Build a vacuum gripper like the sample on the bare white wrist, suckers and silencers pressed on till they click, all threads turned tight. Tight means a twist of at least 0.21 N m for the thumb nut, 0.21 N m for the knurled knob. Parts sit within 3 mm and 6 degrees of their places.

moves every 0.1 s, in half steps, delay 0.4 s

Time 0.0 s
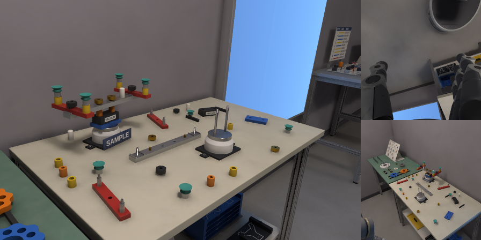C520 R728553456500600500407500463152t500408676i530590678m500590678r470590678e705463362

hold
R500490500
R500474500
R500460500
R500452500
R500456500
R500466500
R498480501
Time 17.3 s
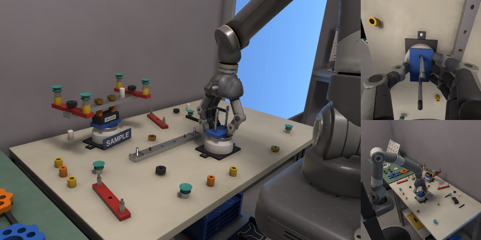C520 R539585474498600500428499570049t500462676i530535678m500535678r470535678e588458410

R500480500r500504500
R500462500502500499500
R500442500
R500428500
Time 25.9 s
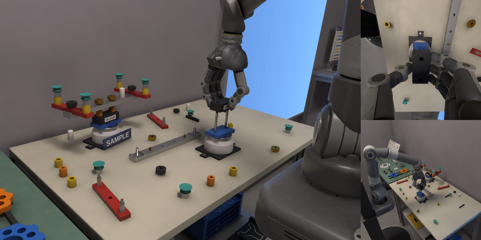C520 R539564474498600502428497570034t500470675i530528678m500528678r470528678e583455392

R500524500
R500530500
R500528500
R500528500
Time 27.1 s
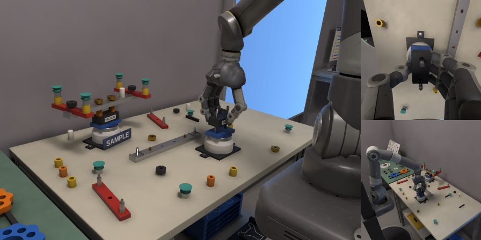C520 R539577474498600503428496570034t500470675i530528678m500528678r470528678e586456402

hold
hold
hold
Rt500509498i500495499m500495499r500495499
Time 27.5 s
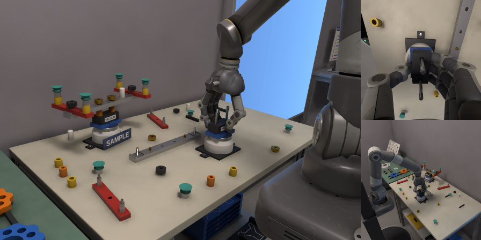C520 R538581474498600503428496570034t500470675i530528678m500528678r470528678e586457404

Rt500499500i500499500m500499500r500499500
Rt500498500i500502500m500502500r500502500
R502500499498500501500t500498500i500503500m500503500r500503500
Rt500497500i500504500m500504500r500504500
Rt500495500i500506500m500505500r500506500
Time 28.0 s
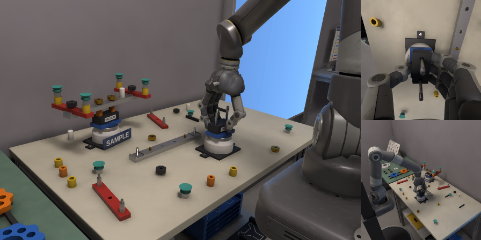C520 R538581474497600503428496570036t500470675i530528678m500529678r470529678e586456404

Rt500495500
R500496500m500503500r500503500
R500480500m500502500
R499462498502500499500t500498500
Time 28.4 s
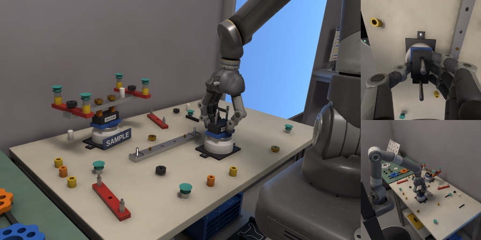C520 R539581474497600502428496570043t500466675i530533678m500533678r470533678e586457404

R501440497
R501426497
R501424494499504498500
R499428491501508497500e477500446
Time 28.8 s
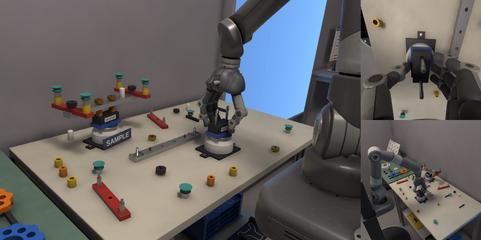C520 R539577473497600503428496570050t500463675i530536678m500536678r470536678e585456400

R493446478502512496500
R489466462502516496500
R479486442504518495500
R474502426505522492500e487510432
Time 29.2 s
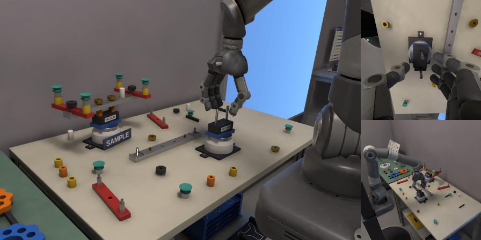C520 R539563473498600504430496571051t500462675i530536678m500536678r470536678e581455387

R471518414505528492500e506508444
R469528408505530492500e518506458
R468534406503530491500e523502473
R465536406503530491500e525498494
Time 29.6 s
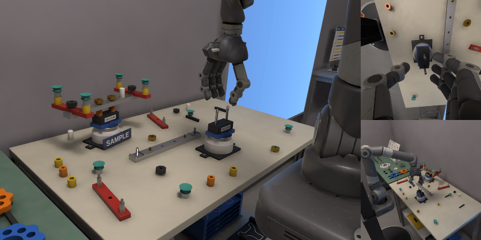C520 R535557460503600508441496581051t500462675i530536678m500536678r470536678e576457372

R466538407502532492500e526494514
R471542411502532492500e518492536
R477552420502530492500e503492548
R482560431502528492500e487492561
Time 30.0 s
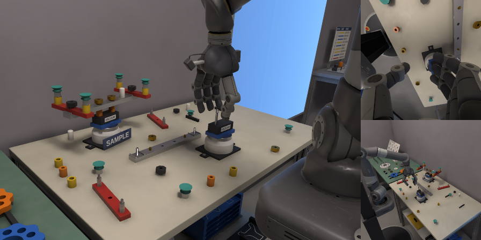C520 R529563442511599510459495591051t500462675i530536678m500536678r470536678e580457365

R492564455500524493500
R502560477500520496500
R507548493
R506534498
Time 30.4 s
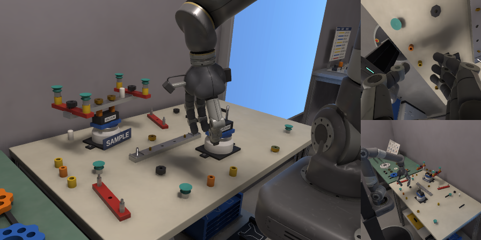C520 R523573423520598509480495598051t500462675i530536678m500536678r470536678e581456375

R503516501
R501506502
R501500502500502500500
hold
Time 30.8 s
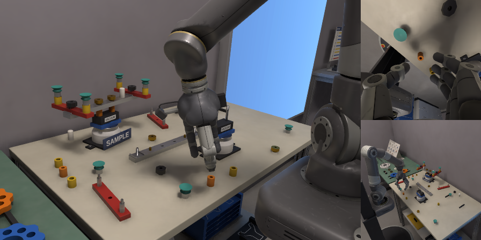C520 R523586419524597507492495600051t500462675i530536678m500536678r470536678e579455391

R500500500500500500500
R500502500t500503501i500496500m500496500r500496500
R503516501t500504501i500495500m500495500r500495500
R507530503t500504500i500495500m500495500r500495500
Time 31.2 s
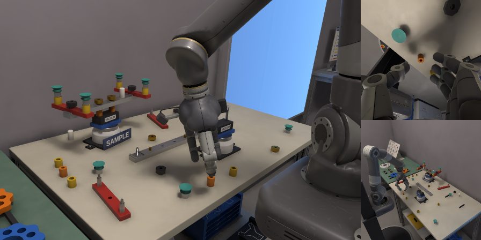C520 R524587419524597506492495600051t500462675i530536678m500536678r470536678e579455392

R510542505t500505500i500495500m500495500r500495500
R512544504t500503500i500499500m500499500r500499500
R510538501t500509498i500496499m500496499r500496499
R506526501t500503500i500498500m500499500r500499500
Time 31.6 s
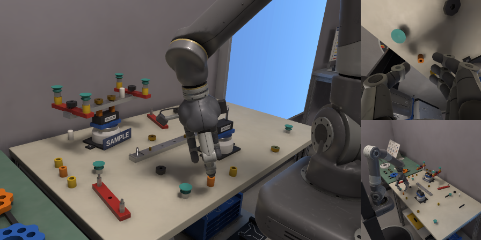C520 R524590419524597507492495600044t500465676i530532678m500532678r470532678e578456397

R503512501t500508498i500495499m500495499r500495499
Rt500499501i500500501m500500501r500500501
hold
Ri500502501
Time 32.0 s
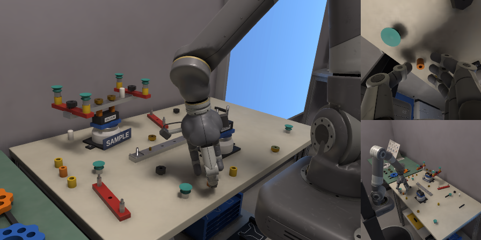C520 R526598420524597506492495600035t500471675i530528678m500528678r470528678e575458407

Rt500503500i500497500m500496500r500496500
Rt500512500i500488500m500487500r500487500
hold
Rt500501500i500499500m500499500r500499500
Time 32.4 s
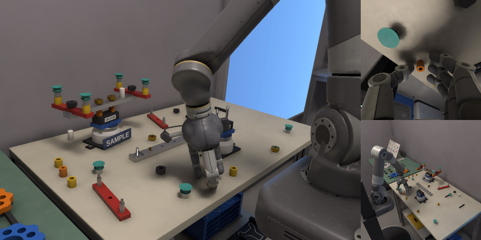C520 R526598420524597507492495600034t500471676i530527678m500528678r470528678e575458407

Rt500504499i500498500m500497499r500498499
Rt500508497i500498499m500495498r500497498
R500498500t500513496i500494499m500491498r500492498
R497484499500496500500i500494498
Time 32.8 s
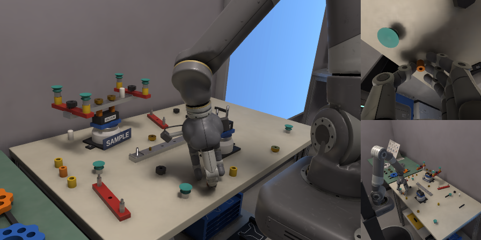C520 R526598420524597507492495600018t500478676i530519678m500520679r470519678e576458407

R492466503500492500500t500507497i500497499r500497499
R495448515502486499500t500502499m500492497
R500438533502480499500t500501500i500501501r500501501
R506434553502474499500t500503500m500491497r500501501
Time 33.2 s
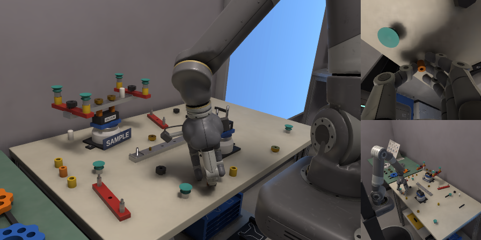C520 R526596420524597507490495599014t500483675i530514676m500520679r470512676e576457405

R512434566502470499500t500505498
R513436575503468501500t500508497i500499499r500499499
R517438577503468501500t500509496i500498499m500491497r500498499e504506447
R518436579502468499500i500497499m500490497e503504465
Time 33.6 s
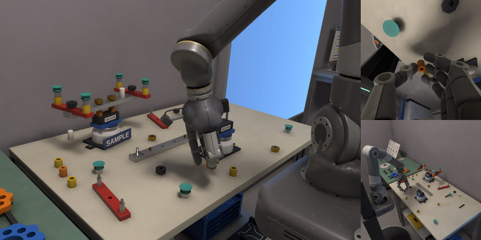C520 R526584427522597512476494597015t500481675i530515677m500519679r470513677e580455386

R517438577502470499500
R515438576503470501500t500508497r500498500
R516442573503470501500m500489496
R515452567504474500500
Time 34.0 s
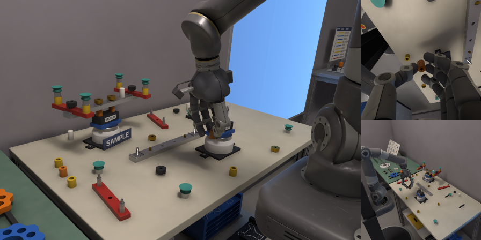C520 R530568446517597518451492587014t500483675i530513676m500520679r470512676e581456373

R512464559504478500500
R508486545503482501500
R506506532502486499500
R505520518502492499500t500506498r500501500
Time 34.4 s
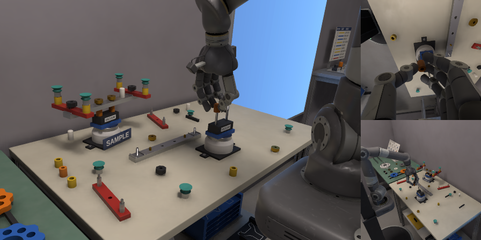C520 R532557460512597522436491576013t500483675i530512676m500520679r470510676e582456373

R502524506501496502500t500503500i500502501m500491497r500503501
R500516500t500502500i500503501
R499506498m500492497
hold
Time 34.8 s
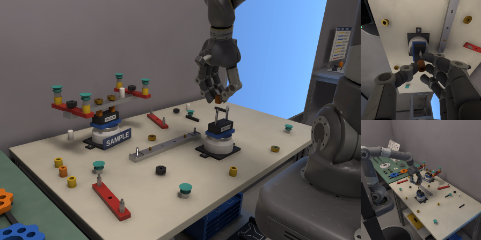C520 R534558468510596525428490568014t500483675i530512676m500520679r470510676e582455377

Rm500493498
hold
R499502503498500497500
R498506504496500493500
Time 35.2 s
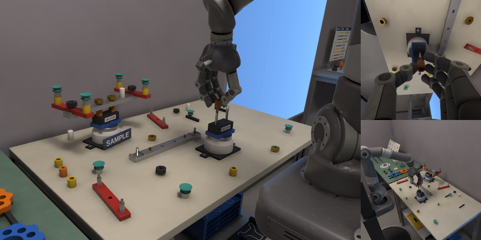C520 R534560468509596525427489568014t500481676i530515677m500519678r470513677e583455377

R498508504495500496500
R500510500
R501510497
R499512498
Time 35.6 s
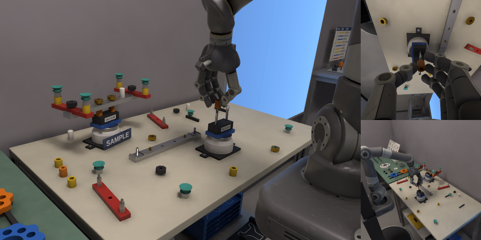C520 R534560468511597523427492568014t500481676i530515677m500519679r470513677e582455380

R500510500
hold
R500500500
hold
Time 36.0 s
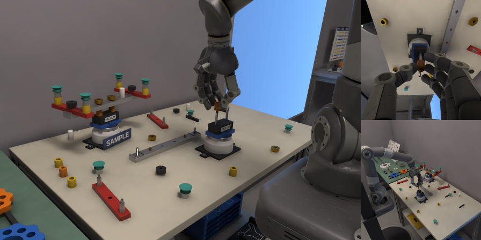C520 R533563468512597522427493568014t500481676i530515677m500519679r470513677e582455383

hold
R500506500
R500520500
R500528500
R500530500
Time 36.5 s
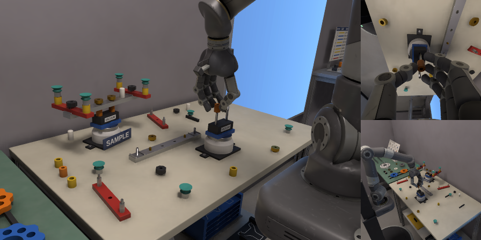C520 R533563468512597522427493568014t500481676i530515677m500519679r470513677e582455383

R502530499
R500530500
R498522501
R500514500
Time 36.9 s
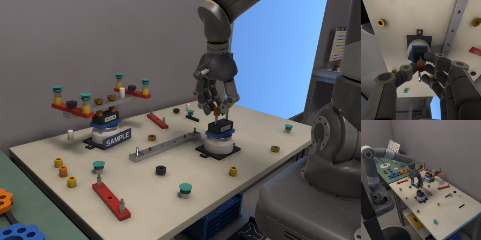C520 R533569468512597522427493568014t500481676i530515677m500519679r470513677e582455386

R502508499
hold
R500500500
Rt500505498m500492497
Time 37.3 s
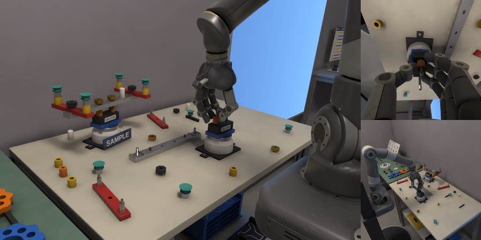C520 R533574468512597522427493568014t500481676i530515677m500519679r470513677e582455390

Rt500504499m500493498
Rt500502499m500497499
Rt500499500m500501500
Rt500498500i500502500m500502500r500502500
Rt500497500i500504500m500503500r500504500
Rt500496500i500505500m500504500r500505500
R500500500498500501500t500491500i500510501m500508500r500511501
R498490497498502501500t500491500i500510501r500512501
R493474493499504498500
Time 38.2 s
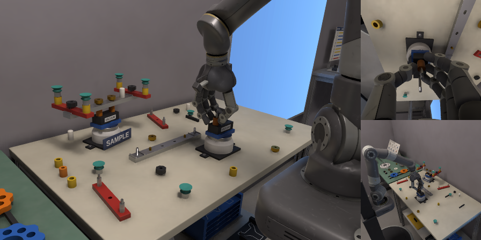C520 R533574468512597522427493568017t500480676i530516677m500521679r470514677e582455390

R473468484500512500500m500502499r500506500
R450472478498522501500i500502500
R435474473497530502500
R426472469497534502500
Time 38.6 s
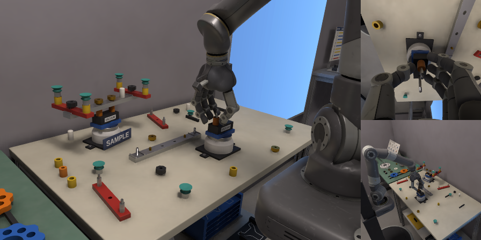C520 R533571467512597521428494569034t500471676i530526678m500528679r470526678e582455389

R423472466498534504500
R422472467498534504500
R422470467496534505500
R423470466496536505500e479512556
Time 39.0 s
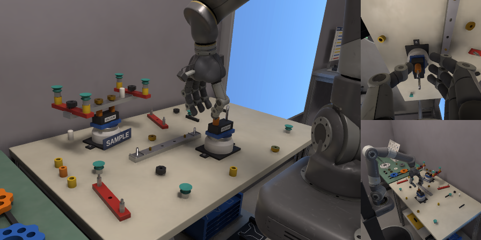C520 R522566462514597518442494581036t500470676i530528678m500529678r470528678e580456395

R423472466498536504500
R423472469499534506500
R422472467499534506500
R423470466499536506500
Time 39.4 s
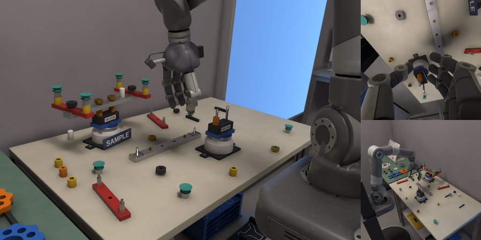C520 R504559455515598512466494594036t500470676i530528678m500529678r470529678e576458406

R423470466499536506500
R423470466499534506500
R423472466500534507500
R424472468502534506500
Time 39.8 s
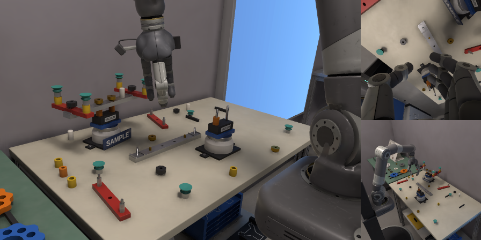C520 R487552447515599507493494600036t500470676i530528678m500529678r470529678e568462415

R423472466500534504500e446528516
R422476464502534506500e444530512
R421480466502534506500
R422482464502534506500
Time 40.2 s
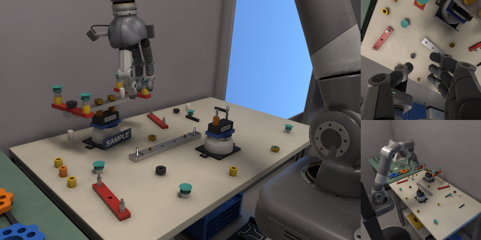C520 R468545439512599503523494597036t500470676i530528678m500529678r470529678e557466419

R420488464502534506500
R418496465503536505500
R423512466503534505500
R430530469503532505500
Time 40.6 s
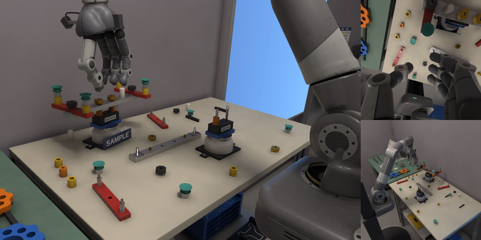C520 R453540432509600501546494589036t500470676i530528678m500529678r470529678e543474420

R445546478503532505500
R464562485503530505500
R482578495503524505500e496512519
R497592502502514503500
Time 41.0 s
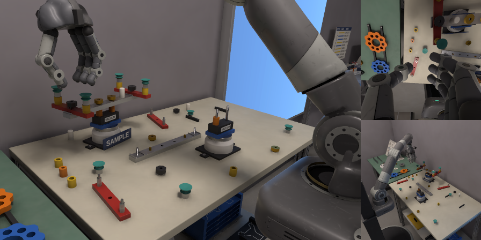C520 R435541424507600501568494573036t500470676i530528678m500529678r470529678e527483416

R503600505499506503500
R507602503499502503500
R507594503
R505582504
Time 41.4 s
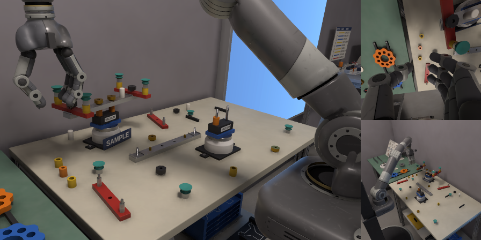C520 R428559421505600503582494557036t500470676i530528678m500529678r470529678e523488419

R504564502e496518519
R504546502e496514517
R502526503e498506508
Re499502503
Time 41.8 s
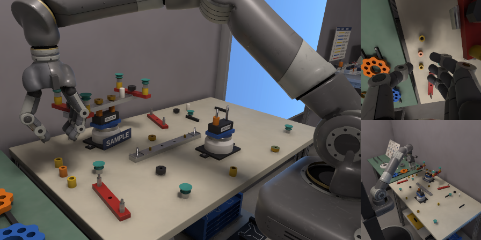C520 R429580422505600502583495556036t500470676i530528678m500529678r470529678e523491423

hold
R500500500
hold
R500510500
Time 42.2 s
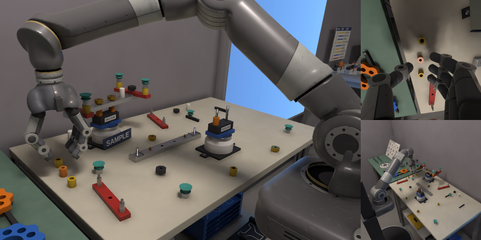C520 R430587422504600502583495556036t500470676i530528678m500529678r470529678e522493425

R500526500
R502540499
R503546501
R503540501
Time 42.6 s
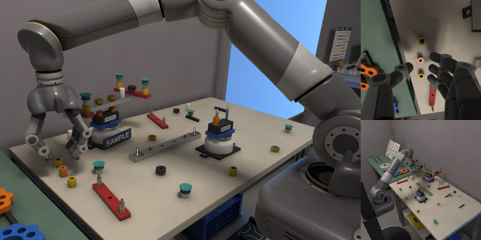C520 R430588422504600502582495556036t500470676i530528678m500529678r470529678e522493425

R501532502
R501518502
R501506502
hold
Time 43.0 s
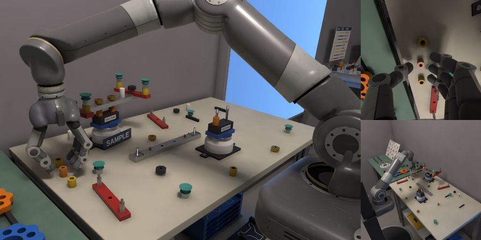C520 R430597422504600502582495556036t500470676i530528678m500529678r470529678e520496426

hold
Rt500506500i500496500m500495500r500495500
Rt500512500i500489500m500489500r500488500
Rt500512500i500489500m500489500
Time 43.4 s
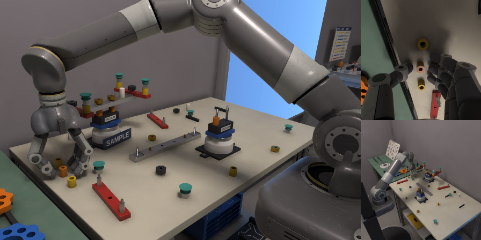C520 R430599422504600502583495556036t500470676i530528678m500529678r470529678e520497427

Rt500501500i500497500m500497500r500497500
Rt500505498i500498499m500498499r500498499
Rt500508497i500497499m500496499r500497499
Rt500513495i500494498m500493498r500494498
hold
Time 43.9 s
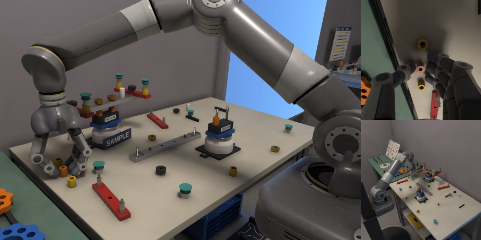C520 R430599422504600502583495556017t500479676i530519678m500520678r470518678e520497427

R500496500t500508497m500492497
R499478498m500491497
R499456498t500506498m500490497e509486496
R499432498e512480492
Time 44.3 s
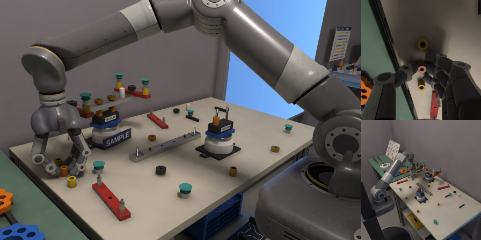C520 R430599422504600502582495556014t500484674i530515676m500521678r470515676e520497427

R497418499r500499500e512476485
R495404496e511474481
R495396496502502499500e510476479
R500394500
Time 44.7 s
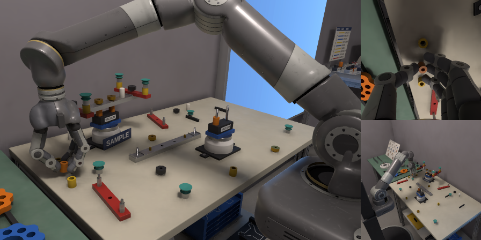C520 R430592422504600502583495556014t500484674i530514676m500521678r470514676e522494426

R507398503499504498500
R521408510499508498500
R539424520501510497500
R562440534502510499500
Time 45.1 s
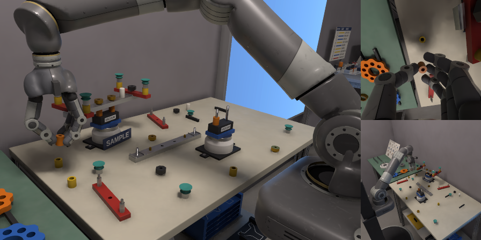C520 R429571422504600503583495556014t500484674i530514676m500521678r470513676e525488421

R579452542501510497500
R591466546501510497500e578452507
R592480547501510497500
R595490548501510497500t500506498i500499500m500489496
